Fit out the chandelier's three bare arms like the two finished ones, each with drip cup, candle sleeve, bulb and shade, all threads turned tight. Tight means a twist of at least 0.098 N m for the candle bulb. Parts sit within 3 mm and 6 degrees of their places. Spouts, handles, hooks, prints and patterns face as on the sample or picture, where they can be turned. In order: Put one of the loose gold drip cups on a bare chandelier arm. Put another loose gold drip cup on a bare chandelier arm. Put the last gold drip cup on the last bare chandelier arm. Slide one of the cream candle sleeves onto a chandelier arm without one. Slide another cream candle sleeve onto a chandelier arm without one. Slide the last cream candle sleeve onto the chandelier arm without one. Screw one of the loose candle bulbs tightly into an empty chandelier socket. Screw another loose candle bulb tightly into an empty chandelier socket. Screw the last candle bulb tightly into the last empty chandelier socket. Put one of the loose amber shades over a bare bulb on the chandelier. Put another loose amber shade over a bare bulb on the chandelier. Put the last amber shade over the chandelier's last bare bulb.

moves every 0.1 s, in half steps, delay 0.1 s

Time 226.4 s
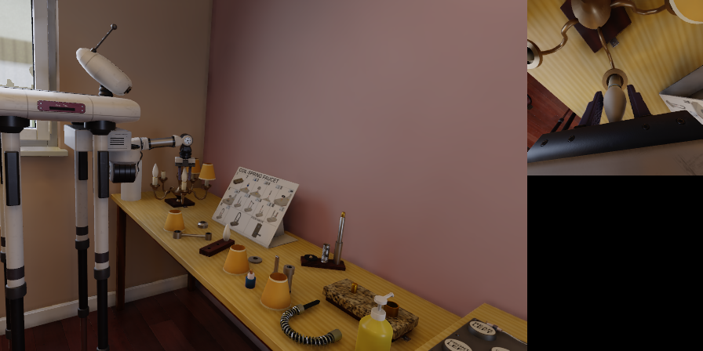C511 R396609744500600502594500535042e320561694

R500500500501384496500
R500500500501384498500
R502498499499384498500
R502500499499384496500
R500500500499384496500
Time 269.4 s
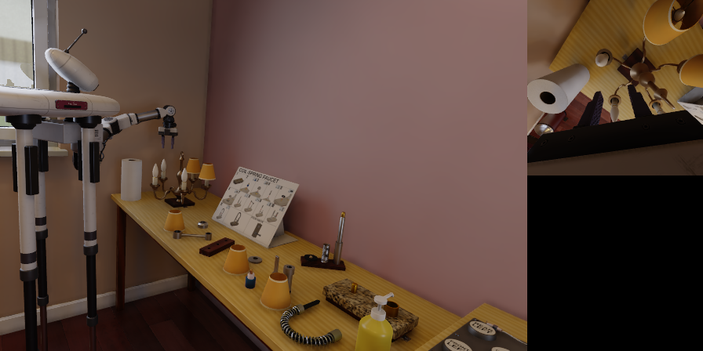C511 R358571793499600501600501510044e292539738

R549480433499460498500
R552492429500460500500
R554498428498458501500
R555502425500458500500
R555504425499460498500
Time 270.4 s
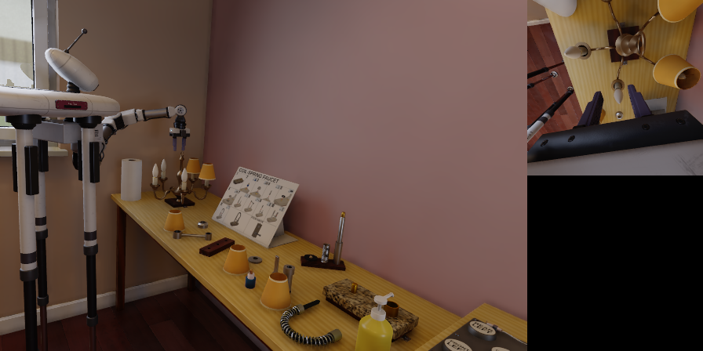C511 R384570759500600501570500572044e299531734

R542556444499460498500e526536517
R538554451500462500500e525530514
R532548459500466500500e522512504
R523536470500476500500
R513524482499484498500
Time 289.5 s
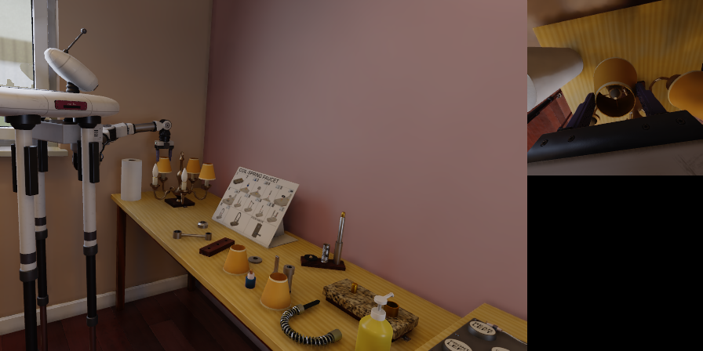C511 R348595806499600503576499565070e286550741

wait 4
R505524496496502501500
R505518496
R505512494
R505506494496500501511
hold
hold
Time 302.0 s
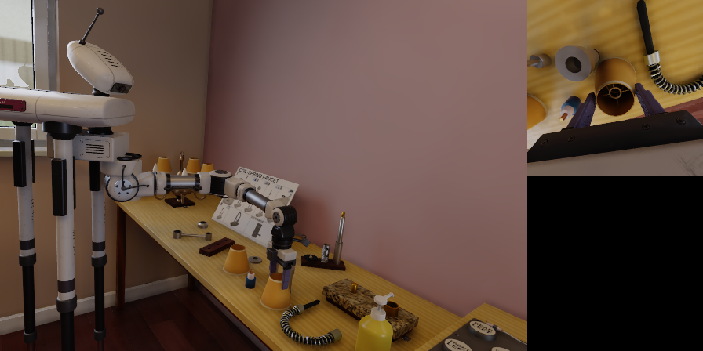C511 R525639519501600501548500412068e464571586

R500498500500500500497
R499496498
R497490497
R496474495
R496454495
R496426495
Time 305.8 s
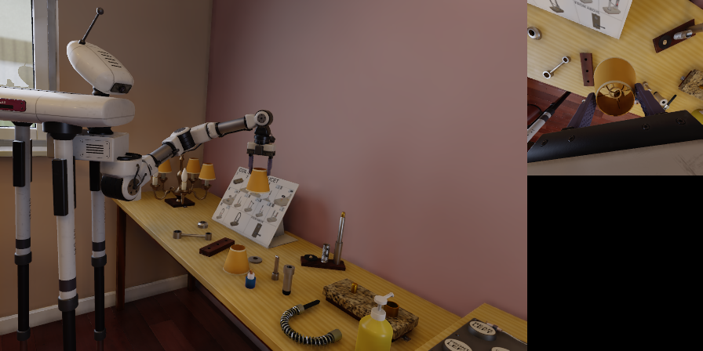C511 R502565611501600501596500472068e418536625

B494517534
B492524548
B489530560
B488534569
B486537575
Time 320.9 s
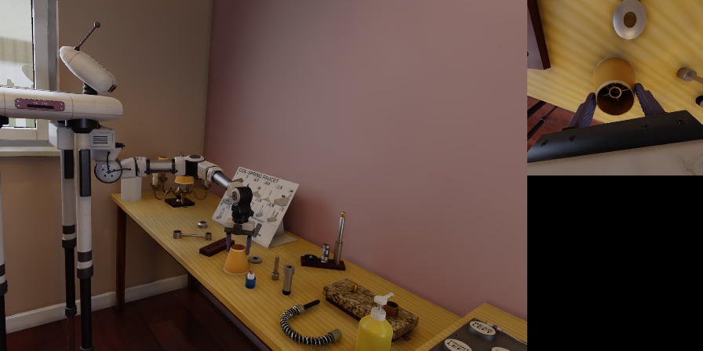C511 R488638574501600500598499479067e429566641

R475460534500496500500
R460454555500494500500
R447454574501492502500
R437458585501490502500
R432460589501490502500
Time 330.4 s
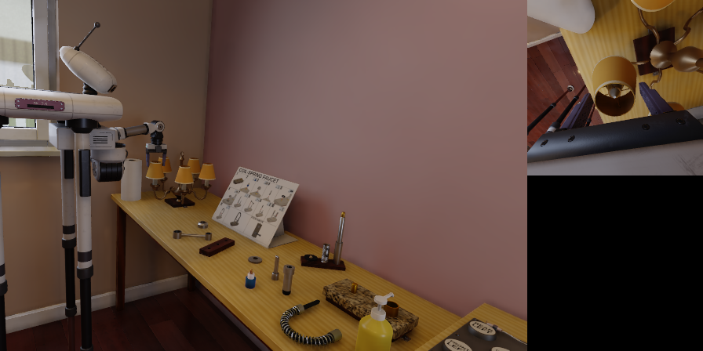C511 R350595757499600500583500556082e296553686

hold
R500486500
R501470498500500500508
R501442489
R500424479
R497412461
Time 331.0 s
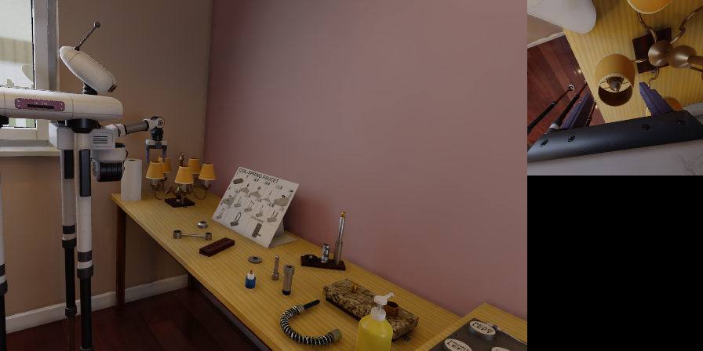C511 R350587756499600500583500556082e297550686

R496412445
R496416437
R497424438498500501500
R498444451
R499464467
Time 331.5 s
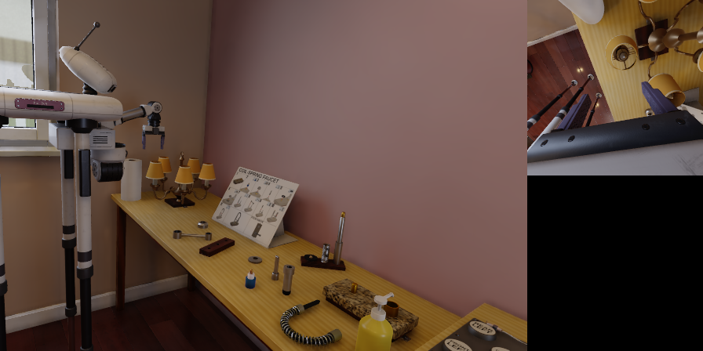C511 R349566743500600500582500557090e293540680

R499484484
R501494496
hold
hold
hold
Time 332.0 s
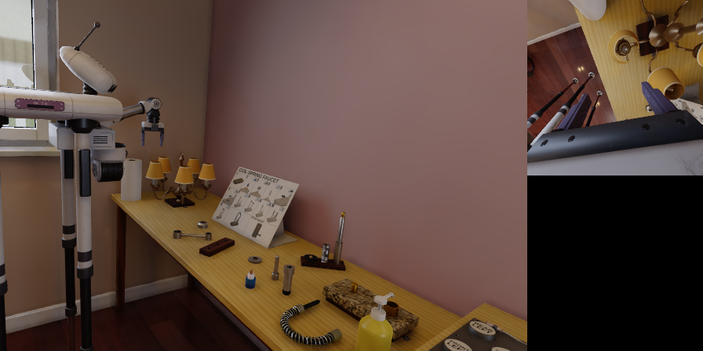C511 R349563740500600500582500557090e293537678

hold
hold
hold
hold
hold
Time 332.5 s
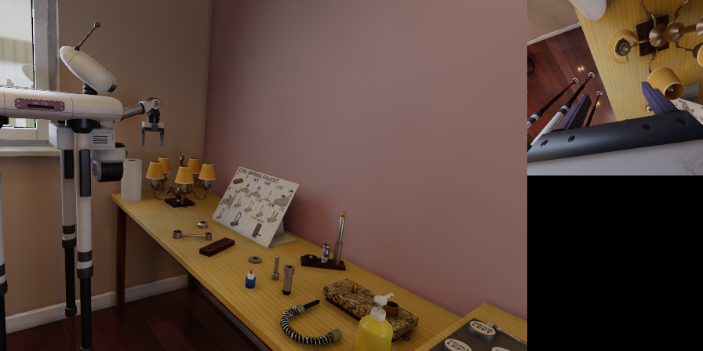C511 R349563740500600500582501557090e293537678

hold
hold
hold
hold
hold
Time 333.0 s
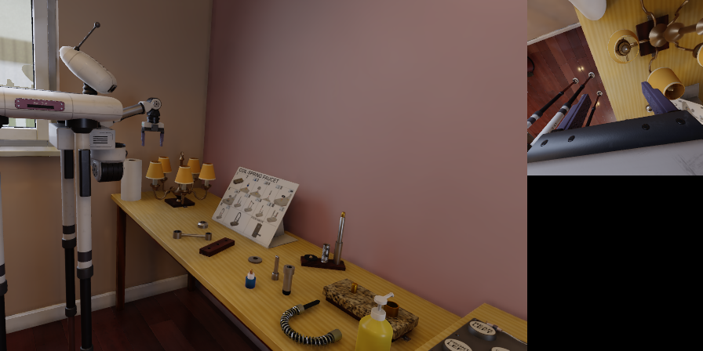C511 R349563740500600500582501557090e293537678

done
